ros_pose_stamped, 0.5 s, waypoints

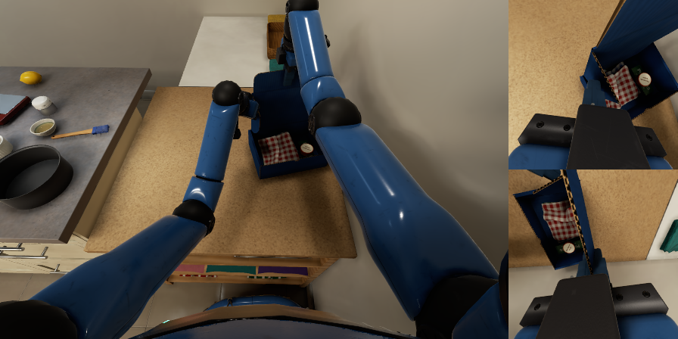R 778 -147 314, 16 2 -99, 97 17 17, 6. L 720 -21 224, 58 -27 -77, -43 -90 0, 0. Base. Head -3 54. Camera 103 -3 752, 58 -3 -81, -5 -100 0
right_pose: {position: {x: 0.7779, y: -0.1466, z: 0.3138}, orientation: {x: 0.640, y: 0.764, z: 0.063, w: 0.055}}
right_gripper: {position: 0.0063}
left_pose: {position: {x: 0.7201, y: -0.0214, z: 0.2245}, orientation: {x: 0.916, y: -0.207, z: 0.334, w: 0.074}}
left_gripper: {position: 0.0000}
base: {forward: 0.0000, left: 0.0000, turn_left: 0.000}
head: {pan: -0.049, tilt: 0.950}

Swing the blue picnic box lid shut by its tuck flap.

right_pose: {position: {x: 0.7791, y: -0.1461, z: 0.3133}, orientation: {x: 0.644, y: 0.760, z: 0.064, w: 0.059}}
right_gripper: {position: 0.0000}
left_pose: {position: {x: 0.7197, y: -0.0364, z: 0.2236}, orientation: {x: 0.916, y: -0.210, z: 0.333, w: 0.077}}
base: {forward: 0.0000, left: 0.0001, turn_left: 0.000}
